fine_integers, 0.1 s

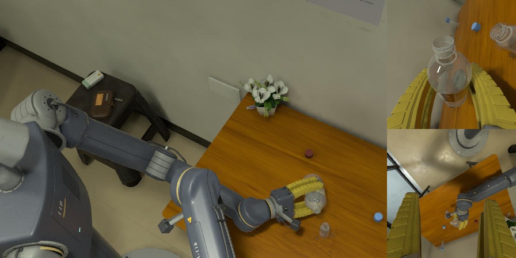R 429 -124 1136, 0 0 -100, -15 99 0, 110. L 765 26 845, 96 18 -23, -12 -48 -87, 60. Camera 502 -561 2272, -5 54 -84, 97 -16 -16
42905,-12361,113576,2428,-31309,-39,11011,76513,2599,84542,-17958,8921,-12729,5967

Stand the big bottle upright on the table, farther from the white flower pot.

42899,-12370,113577,2428,-31311,-26,11014,74285,2937,84842,-19443,8462,-13443,5230
